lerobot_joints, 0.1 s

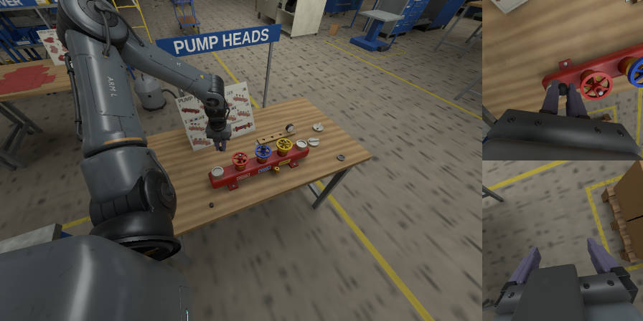R joints -29 18 -14 131 6 -72 17, 348 -219 848, 48 0 -88, 0 -100 0, 94. L joints 15 126 -53 116 -45 17 -11, 231 606 1023, 0 0 -100, 92 -39 0, 19. Torso joints 467. Base. Head 75 52. Camera 180 73 1594, 16 60 -78, 96 -26 0
{"right_j1.pos": -28.8, "right_j2.pos": 18.2, "right_j3.pos": -13.8, "right_j4.pos": 130.8, "right_j5.pos": 6.3, "right_j6.pos": -71.5, "right_j7.pos": 16.6, "right_grip.pos": 100, "left_j1.pos": 14.6, "left_j2.pos": 126.3, "left_j3.pos": -53.2, "left_j4.pos": 116.4, "left_j5.pos": -44.6, "left_j6.pos": 17.3, "left_j7.pos": -10.7, "left_grip.pos": 20, "t1.pos": 466.7, "forward.pos": 0.0, "left.pos": 0.0, "turn_left.pos": 0.0, "pan.pos": 74.8, "tilt.pos": 51.6}

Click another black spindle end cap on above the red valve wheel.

{"right_j1.pos": -28.9, "right_j2.pos": 18.0, "right_j3.pos": -13.7, "right_j4.pos": 130.8, "right_j5.pos": 6.2, "right_j6.pos": -71.6, "right_j7.pos": 16.6, "right_grip.pos": 100, "left_j1.pos": 10.9, "left_j2.pos": 123.4, "left_j3.pos": -41.7, "left_j4.pos": 116.7, "left_j5.pos": -50.6, "left_j6.pos": 17.4, "left_j7.pos": -5.3, "left_grip.pos": 0, "t1.pos": 466.6, "forward.pos": 0.1, "left.pos": 0.0, "turn_left.pos": 0.0, "pan.pos": 74.7, "tilt.pos": 51.6}
